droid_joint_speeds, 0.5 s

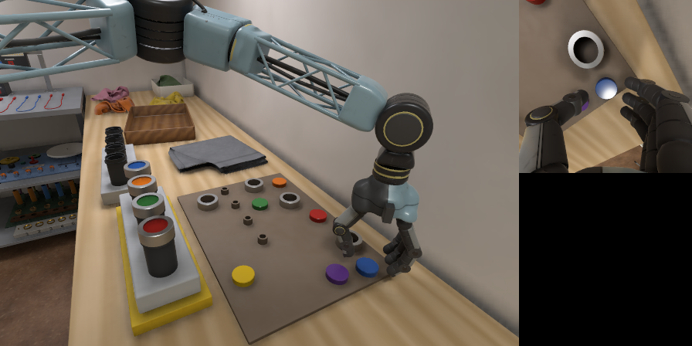R joints 33 82 -69 78 -102 -72 170, 358 -738 861, 0 0 -100, -15 -99 0, 59, tips 0 -42 176, 30 40 178, 0 41 178, -30 41 178. Torso joints 583. Camera -123 -554 1279, 88 9 -46, 11 -99 2

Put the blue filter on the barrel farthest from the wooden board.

[0.02, 0.06, 0.04, -0.04, 0.04, 0.04, 0.01, 0.61, 0.000, 0.000, 0.000, 0.000, 0.000, 0.000, 0.000, 0.000, 0.000, 0.000, 0.000, 0.000, 0.000]
